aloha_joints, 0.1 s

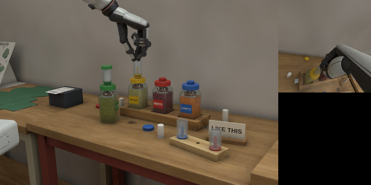R joints 28 11 105 -44 33 42, 605 -344 236, 6 -7 -100, 60 -79 10, 0, tips 21 60 176, 33 73 177, 8 72 177, -14 57 93, -30 55 84. Torso joints 518. Base. Camera -568 -695 393, 93 27 -24, 27 -96 -3
[0.493, 0.186, 1.838, -0.763, 0.580, 0.735, 0.00, 0.021, 0.060, 0.176, 0.033, 0.073, 0.177, 0.008, 0.072, 0.177, -0.014, 0.057, 0.093, -0.030, 0.055, 0.084, 0.518, 0.000, 0.000, 0.000]

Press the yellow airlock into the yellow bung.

[0.493, 0.206, 1.865, -0.802, 0.539, 0.801, 0.00, 0.025, 0.090, 0.163, 0.030, 0.060, 0.172, 0.008, 0.058, 0.170, -0.014, 0.057, 0.089, -0.029, 0.055, 0.081, 0.517, 0.000, 0.000, 0.000]
